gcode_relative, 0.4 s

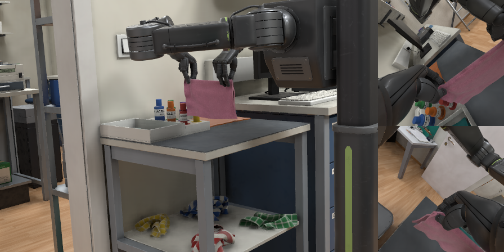R 312 69 984, 0 -1 -100, -1 100 -1, 0, tips 14 38 102, 20 49 104, 6 49 104, -8 36 47, -18 35 43. L 484 70 989, 0 0 -100, -1 100 0, 0, tips 13 -38 102, 20 -49 105, 5 -47 104, -9 -36 47, -18 -35 43. Base. Camera -671 1260 1095, 69 -71 -15, -72 -69 -5

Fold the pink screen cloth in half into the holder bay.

T1 G91 G1 X37.9 Y22.3 Z-0.5 A-0.1 B0.0 C0.0 S0.0
T2 G91 G1 X37.0 Y22.0 Z0.2 A-0.8 B-3.9 C1.2 S0.0
